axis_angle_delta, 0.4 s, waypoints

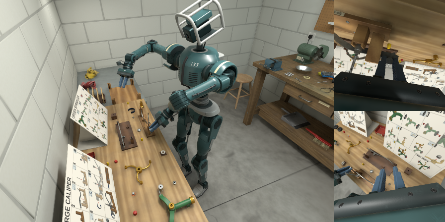R 420 -340 280, 60 34 -72, 49 -87 0, 20. L 392 -26 82, 74 -21 -63, 27 96 0, 18. Base. Camera 850 792 896, -47 -66 -58, -80 60 -2

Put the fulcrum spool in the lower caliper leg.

right position: 0.0 0.0 0.0
left position: 0.0 0.0 0.0; rotation: 0.77 0.64 0.00 0.1; gripper: 3.3
base: 0.0 0.0 0.0
